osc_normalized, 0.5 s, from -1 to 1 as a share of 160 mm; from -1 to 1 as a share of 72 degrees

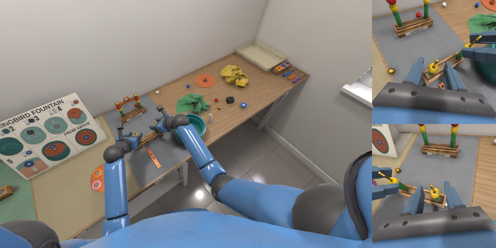R 600 111 117, 45 62 -64, 80 -59 0, 46. L 542 214 116, 75 -14 -64, -18 -98 0, 46. Base. Camera 102 -7 830, 56 -6 -83, -11 -99 0

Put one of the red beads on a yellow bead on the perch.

[-0.147, -0.199, 0.257, 0.000, 0.000, 0.000, -0.11, -0.271, 0.242, 0.306, -0.001, 0.001, 0.037, 0.13, 0.000, 0.000, 0.000]
